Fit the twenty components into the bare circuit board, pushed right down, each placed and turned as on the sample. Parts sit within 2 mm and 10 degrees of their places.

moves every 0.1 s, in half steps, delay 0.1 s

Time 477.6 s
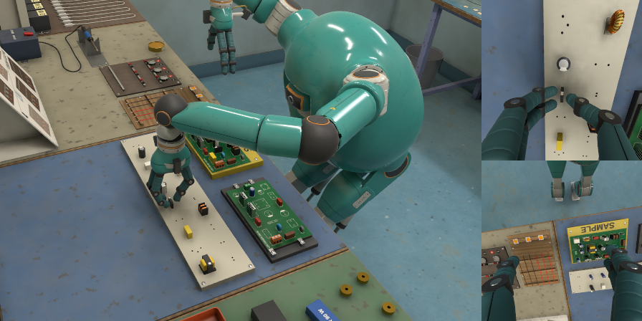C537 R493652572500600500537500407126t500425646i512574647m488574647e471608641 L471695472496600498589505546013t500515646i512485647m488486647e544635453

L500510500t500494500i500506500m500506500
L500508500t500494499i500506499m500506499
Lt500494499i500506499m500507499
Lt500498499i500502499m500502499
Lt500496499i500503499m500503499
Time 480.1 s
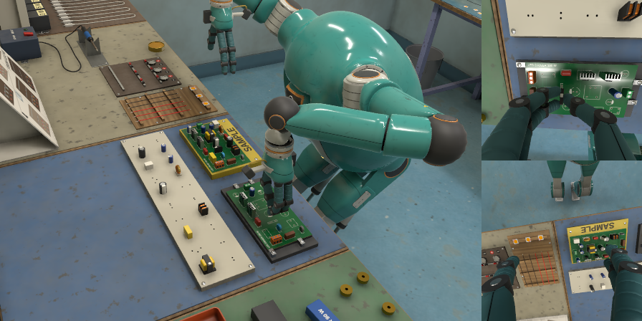C537 R494652572500600500537500407126t500425646i512574647m488574647e471608641 L530688462502600495455505589001t500510646i512491647m488491647e601626445

L500522500501500498500
L500514500
L500508500
hold
hold
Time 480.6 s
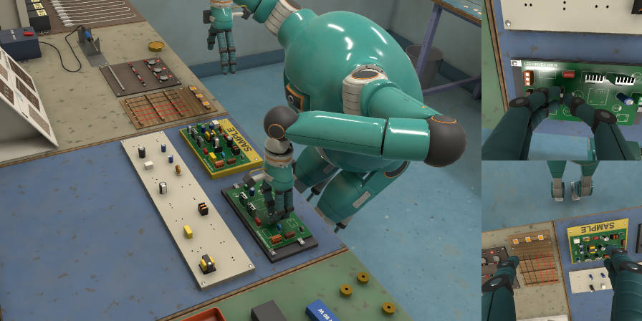C537 R493652572500600500537500407126t500425646i512574647m488574647e471608641 L530693461503600495454506589001t500510646i512491647m488491647e601627445

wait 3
L500502500501498503500
L500504500
L500504500
L500504500
L500506500
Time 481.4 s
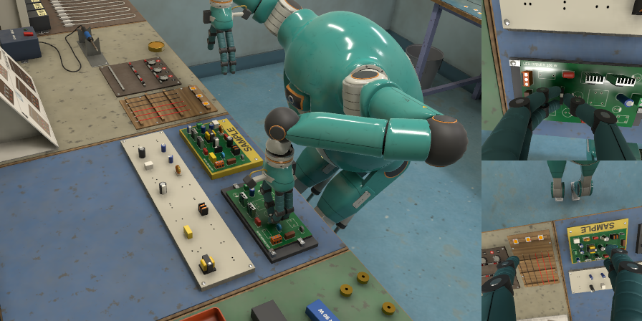C537 R494652572500600500537500407126t500425646i512574647m488574647e471608641 L530693462501600495454505588001t500510646i512491647m488491647e601627445

hold
L500502500
hold
hold
L500504500
L500506500
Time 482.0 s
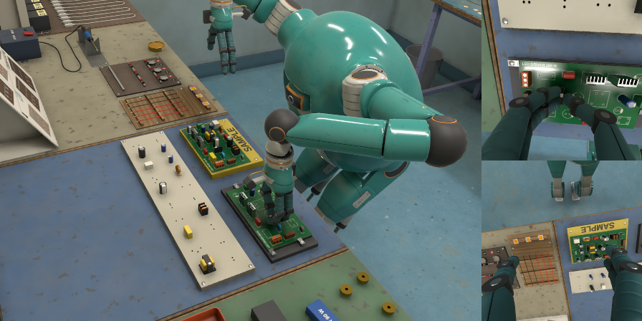C537 R493652572500600500537500407126t500425646i512574647m488574647e471608641 L530694461501600495454505588001t500510646i512491647m488491647e601627445

L500506500
Lt500498499i500502499
Lt500499500i500501500m500501500
Lt500501500i500499500m500499500
L500502500t500502500i500498500m500498500
Lt500503500i500496500m500496500
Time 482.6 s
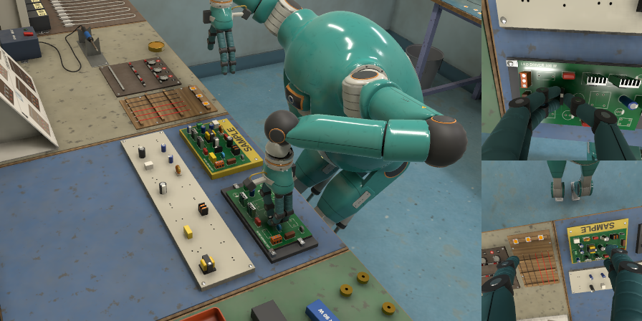C537 R493652572500600500537500407126t500425646i512574647m488574647e471608641 L530695462501600495454505588003t500511646i512490647m488490647e601627445

Li500497500m500497500
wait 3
Li500501500
hold
hold
L500490500
L499480502t500503500i500497500m500498500
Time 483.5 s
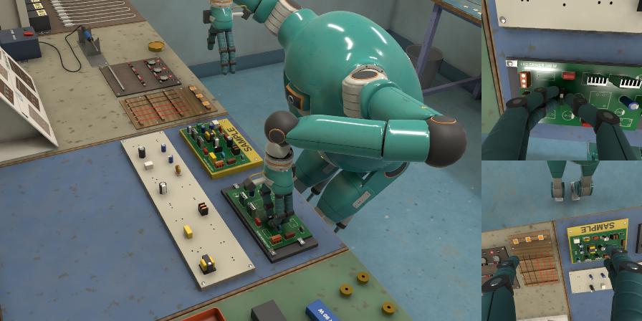C537 R493652572500600500537500407126t500425646i512574647m488574647e471608641 L530695462501600495454505588009t500513646i512488647m488487647e601627445

L492470507500498500500
L479464516500494500500
L453466537500490500500
L426474559500484500500e402498489
L404486575500478500500e372496497
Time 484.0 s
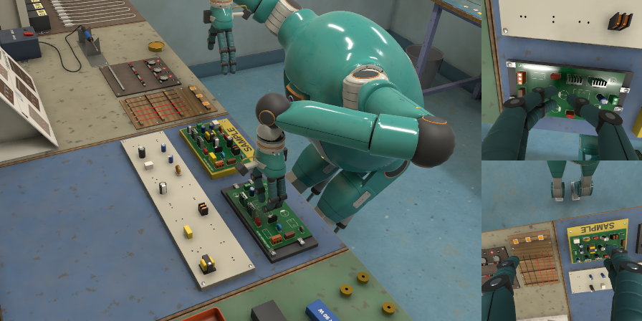C537 R494652572500600500537500407126t500425646i512574647m488574647e471608641 L523687467501600496449505586014t500516646i512485647m488485647e595627444

L396496582500476500500e362496507
L395502584502476501500e360500522
L393500585502476501500e365502533
L395500586502476501500e370504545
L395500586500476500500e375502558
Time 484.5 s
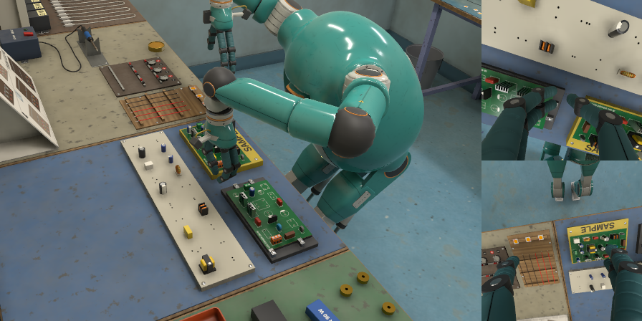C537 R494652572500600500537500407126t500425646i512574647m488574647e471608641 L496686489503600497431504572014t500516646i512485647m488485647e559626448

L393500585499476502500e384504567
L395502584501476503500e396504573
L409508575501480503500
L428516560502484501500
L455524536502490501500
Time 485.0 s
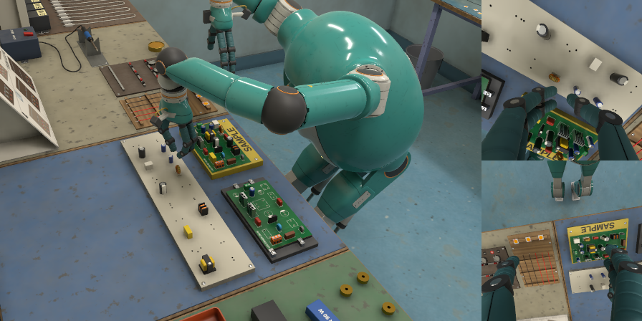C537 R493652572500600500537500407126t500425646i512574647m488574647e471608641 L469687511503600497418504557014t500516646i512485647m488485647e529627466

L479528516
L494526504499498502500
L500520500
L500512500
L500506500
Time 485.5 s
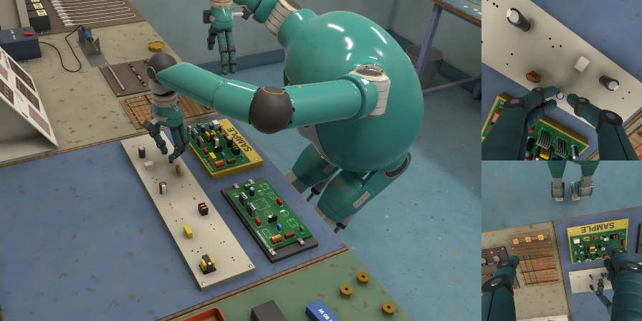C537 R494652572500600500537500407126t500425646i512574647m488574647e471608641 L465693514503600498416504553014t500516646i512485647m488485647e523631472

hold
hold
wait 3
L501506498
L501512498t500495500i500505500m500506500
L500512500t500494500i500506500
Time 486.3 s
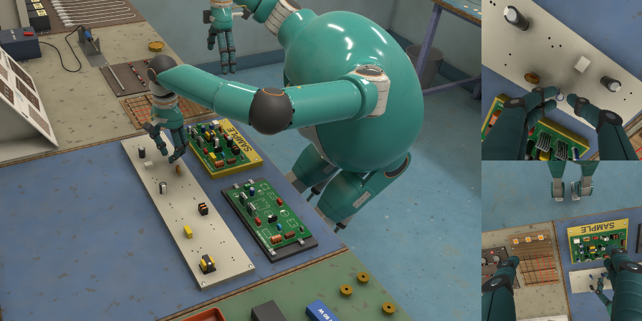C537 R493652572500600500537500407126t500425646i512574647m488574647e471608641 L465694514503600498416504554014t500516646i512485647m488485647e523632472

L500508500t500494499i500506499m500507499
L500504500t500494499i500506499m500507499
Lt500498499i500502499m500502499
Lt500498499i500502499m500502499
Lm500501499
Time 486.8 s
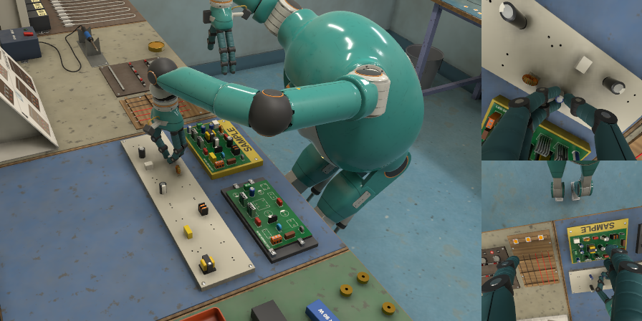C537 R494652572500600500537500407126t500425646i512574647m488574647e471608641 L465696514503600498416504554003t500511646i512490647m488492647e523632471

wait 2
L500492500
L500480500
L504466497500496500500
L510458494500490500500
L529456478499470502500
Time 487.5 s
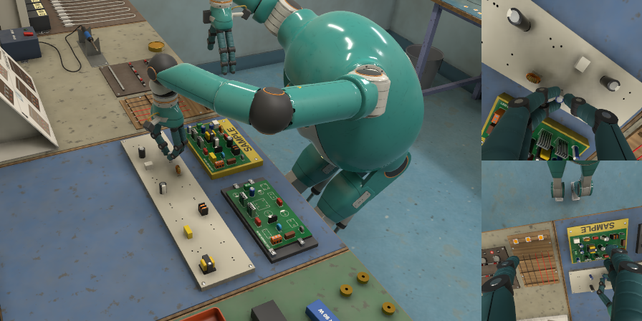C537 R493652572500600500537500407126t500425646i512574647m488574647e471608641 L465692514503600498415504553003t500511646i512490647m488491647e523631471

L550460462499448502500
L573474447502426501500e571470444
L585486437502412501500
L591494434500408500500
L590498435501406498500
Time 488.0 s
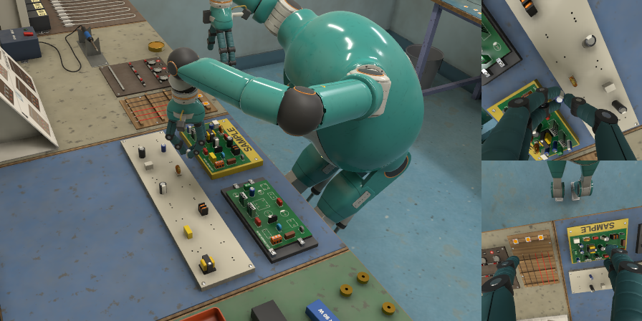C537 R493652572500600500537500407126t500425646i512574647m488574647e471608641 L480683503502600500400502503003t500511646i512490647m488491647e539624459

L588500435501406498500
L588502436502408496500
L577510444502420496500
L563518455501434498500
L539528470501458498500
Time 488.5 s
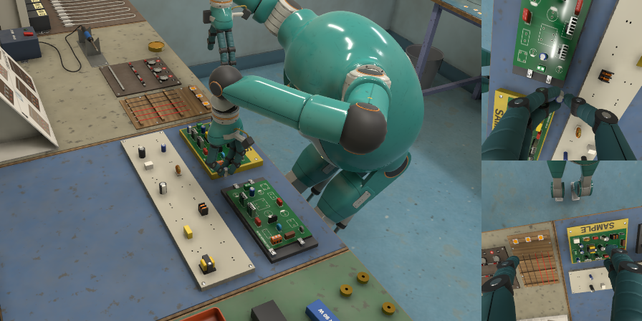C537 R494652572500600500537500407126t500425646i512574647m488574647e471608641 L503684487502600503430503428003t500511646i512490647m488491647e566624447

L518532487501480498500
L504530496e502498501
L500522500e497498501
L497512501
L500508500
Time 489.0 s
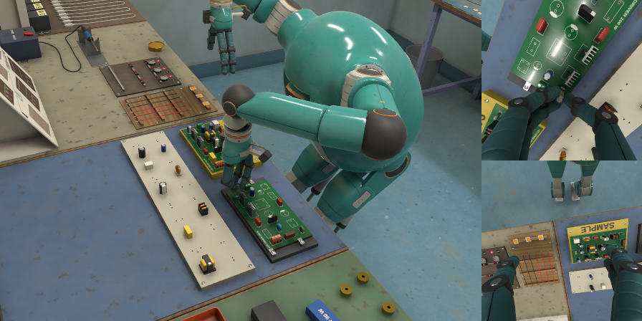C537 R493652572500600500537500407126t500425646i512574647m488574647e471608641 L508691483502600504446504416003t500511646i512490647m488491647e572625445

hold
hold
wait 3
L498500499498498499500
L498500499498496499500
L500502500
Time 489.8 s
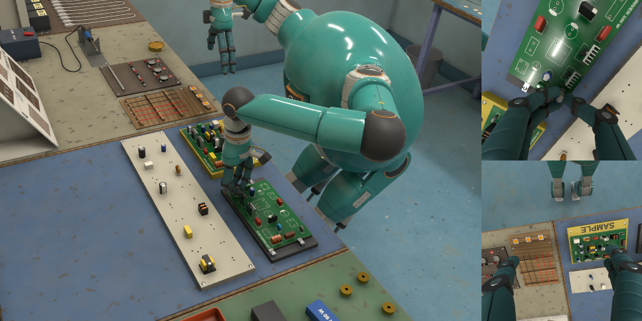C537 R494652572500600500537500407126t500425646i512574647m488574647e471608641 L508692483502600503447504415003t500511646i512490647m488491647e572625445

L500504500
L500506500
L500506500
hold
hold
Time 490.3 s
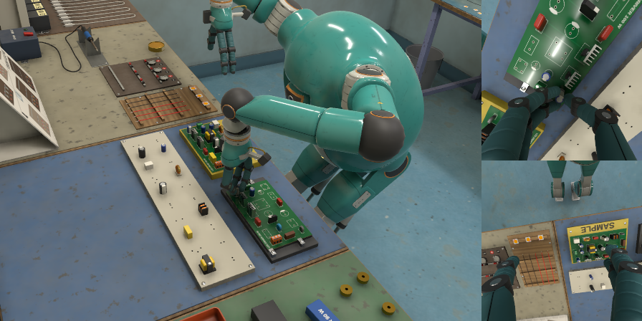C537 R493652572500600500537500407126t500425646i512574647m488574647e471608641 L508693482502600503448504415003t500511646i512490647m488491647e572625445

hold
L500502500
L500506500
L500506500
L500504500
Lt500499500i500501500m500501500
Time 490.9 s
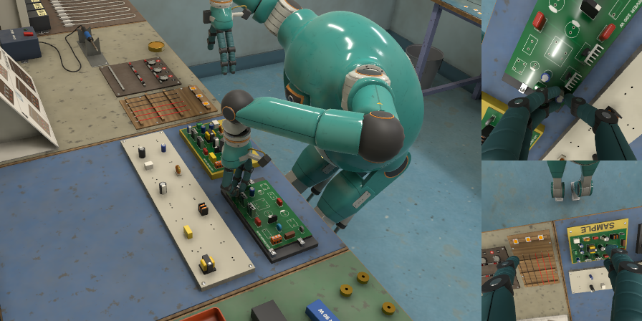C537 R493652572500600500537500407126t500425646i512574647m488574647e471608641 L508694483502600503448504415003t500511646i512490647m488491647e572626445

Lt500501500i500499500m500499500
Lt500503500i500498500m500498500
Lt500503500i500496500m500496500
Li500497500m500497500
hold
Lm500498500
hold
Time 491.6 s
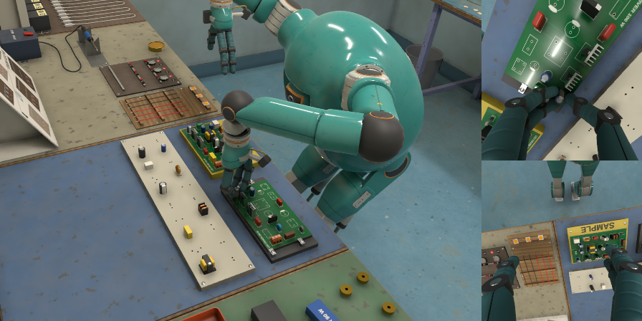C537 R493652572500600500537500407126t500425646i512574647m488574647e471608641 L508694482502600503448504415010t500514646i512486647m488487647e572626445

hold
L500492500i500501500
L497482501t500502500i500498500m500498500
L492472507500498500500
L480466517500494500500t500502500
L457470537500488500500
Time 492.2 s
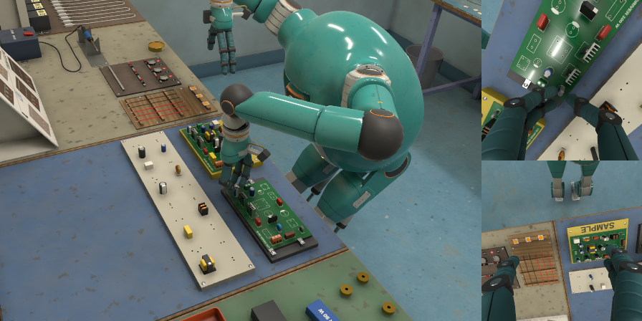C537 R494652572500600500537500407126t500425646i512574647m488574647e471608641 L507690483502600503449504414013t500516646i512485647m488485647e571625445

L433478558500480500500
L414488573500476500500e395486540
L407496579500472500500
L405500582500472500500
L405502582499472502500
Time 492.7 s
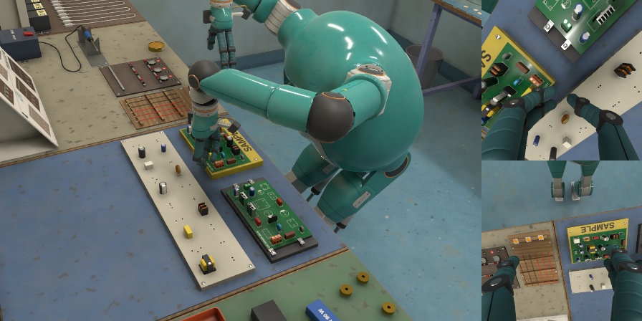C537 R493652572500600500537500407126t500425646i512574647m488574647e471607641 L487686501502600503467504406014t500516646i512484647m488485647e549622453

L404500582499472502500
L406500581501472503500
L417508573501474503500e429502576
L434516556499480502500
L461524534499488502500
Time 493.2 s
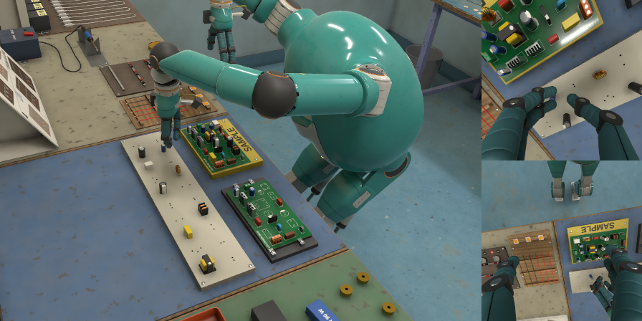C537 R493652572500600500537500407126t500425646i512574647m488574647e471607641 L463687521501600503492503400014t500516646i512484647m488485647e524623474

L483528516
L494526504
L498520499
L500514500
hold
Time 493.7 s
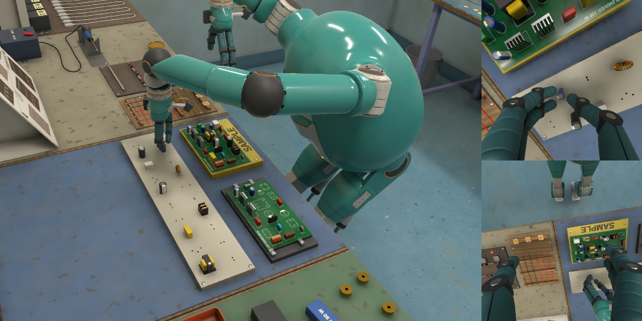C537 R493652572500600500537500407126t500425646i512574647m488574647e471608641 L459693525500600503495503400014t500516646i512484647m488485647e519626479

hold
hold
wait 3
L501506498
L499510497t500495500i500505500m500505500
L499510497503498499500t500494500m500506500
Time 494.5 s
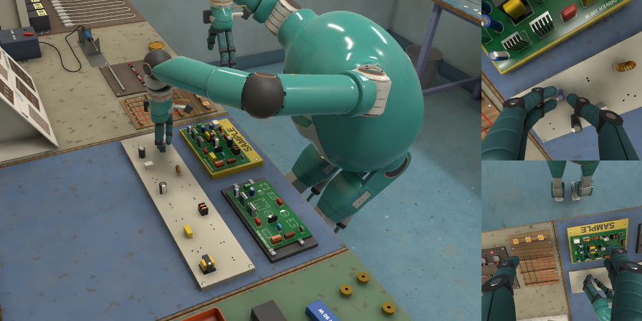C537 R493652572500600500537500407126t500425646i512574647m488574647e471608641 L459695525500600503495503400014t500516646i512485647m488485647e519627479

L500506500t500494500i500506500m500506500
L500502500500500500500t500494500i500506500m500506500
Lt500499500i500506500m500501500
Lt500497498i500502498m500503498
Li500501498m500502498
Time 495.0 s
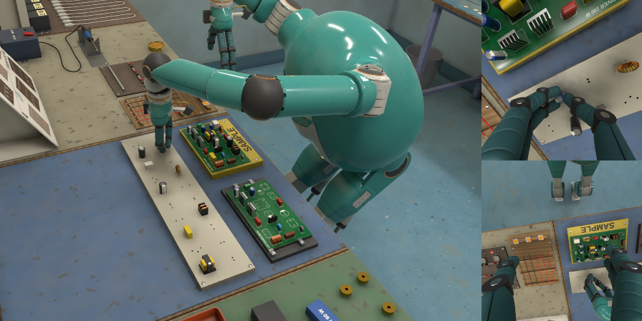C537 R494652572500600500537500407126t500425646i512574647m488574647e471608641 L459696524500600504495504400003t500511647i512491648m488491648e519628479

hold
hold
L500492500
L502480501
L504466497
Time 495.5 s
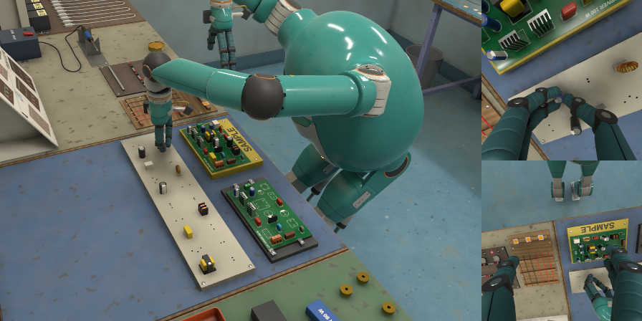C537 R493652572500600500537500407126t500425646i512574647m488574647e471608641 L459695524500600504495504400003t500510645i512490647m488491646e519628479

L513458493
L536458478
L562462461
L587476447
L602488439
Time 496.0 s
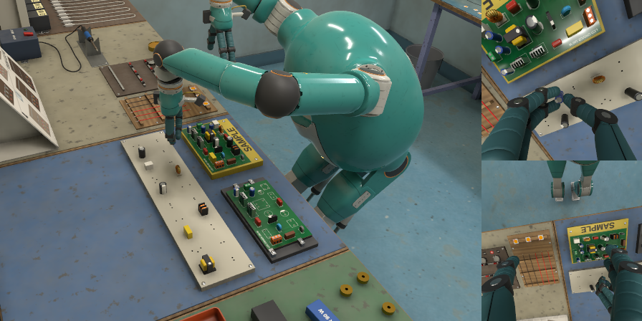C537 R493652572500600500537500407126t500425646i512574647m488574647e471608641 L469685519500600504495504400003t500510645i512490647m488491646e526622472

L609496434
L611498435e605492432
L611500435e613494440
L611500435
L609500434
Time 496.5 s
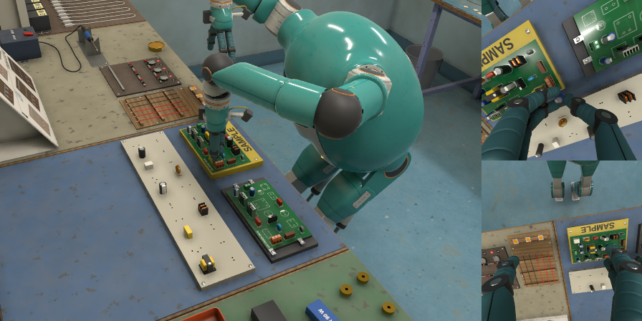C537 R493652572500600500537500407126t500425646i512574647m488574647e471608641 L498684501499600504495504400003t500510645i512490647m488491646e552619453

L606502435
L594510442
L576518455
L547526472
L521532488
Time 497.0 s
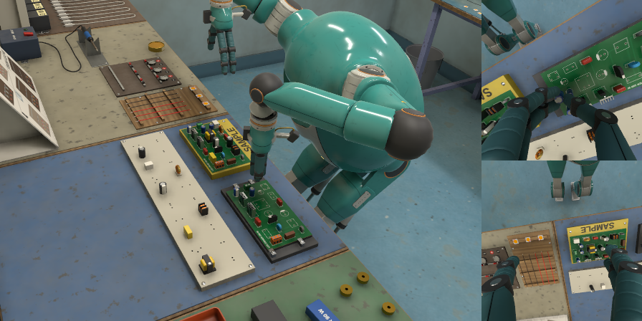C537 R494652572500600500537500407126t500425646i512574647m488574647e471608641 L523686486500600504495504400003t500510645i512490647m488491646e584623444

L504530496
L501522498
L500514500
hold
L498502499
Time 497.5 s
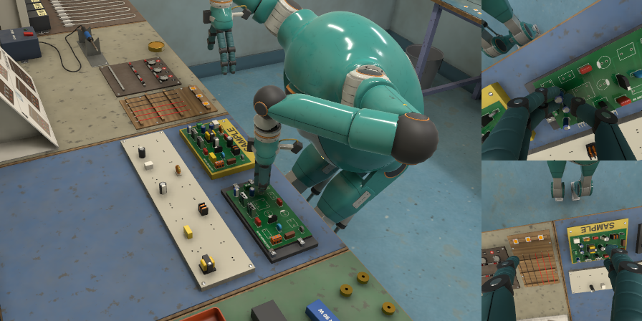C537 R493652572500600500537500407126t500425646i512574647m488574647e471608641 L524692486500600504495504400003t500510645i512490647m488491646e587625444

hold
hold
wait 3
L500500500500502500500
L500502500
L500504500
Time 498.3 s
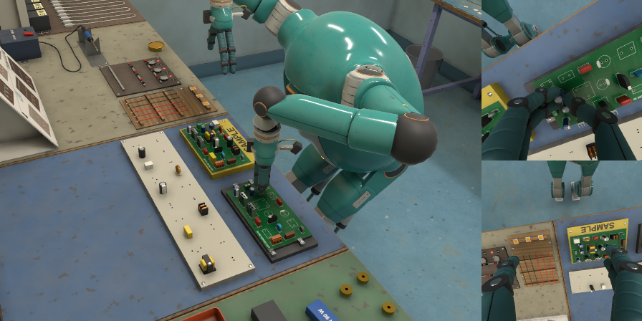C537 R493652572500600500537500407126t500425646i512574647m488574647e471608641 L524692485500600504495504400003t500510645i512490647m488491646e587625444

L500506500
L500506500
hold
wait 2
L500502500
L500506500
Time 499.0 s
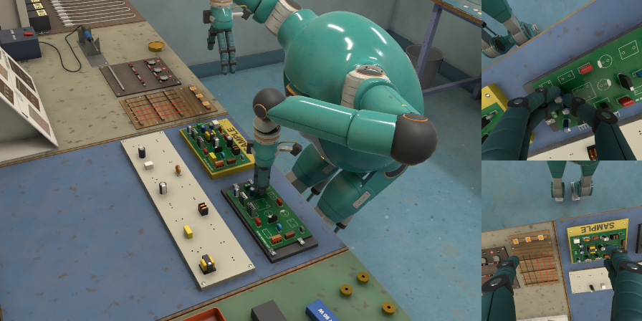C537 R493652572500600500537500407126t500425646i512574647m488574647e471608641 L524693485500600504495504400003t500510645i512490647m488491646e586626444

L500506500
L500504500t500499500m500501500
Li500501500
Lt500501500i500499500m500499500
Lt500502500i500497500m500498500
Lt500503500i500497500m500497500
hold
Lm500498500
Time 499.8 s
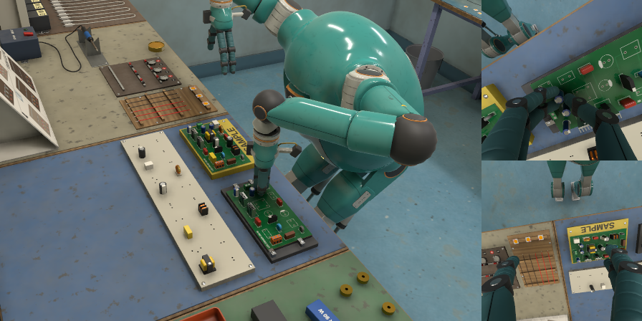C537 R493652572500600500537500407126t500425646i512574647m488574647e471608641 L524694485500600504495504400008t500513646i512487647m488489647e586626444

hold
hold
Lt500501500
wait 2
L500492500
L499482502t500504500i500496500m500496500
L489472504500504500500t500508500i500492500m500492500
L477466506500510500500i500493500
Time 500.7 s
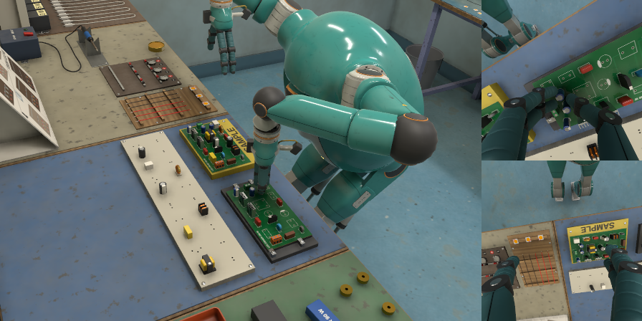C537 R494652572500600500537500407126t500425646i512574647m488574647e471608641 L524692486500600504494504400014t500517646i512485647m488485647e586625444

L448470514500522500500m500495500e444484505
L420478522499534502500e411480514
L397488531499542502500
L386496535500546500500
L383500533500548500500
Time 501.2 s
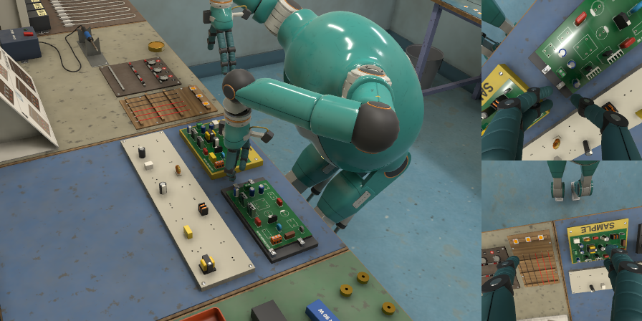C537 R493652572500600500537500407126t500425646i512574647m488574647e471608641 L505686491501600504467504406026t500522646i512479647m488479647e569622446

L383500533499548502500
L385500534499548502500
L384500536499548502500e401506560
L384500536501548503500
L387502533501548503500
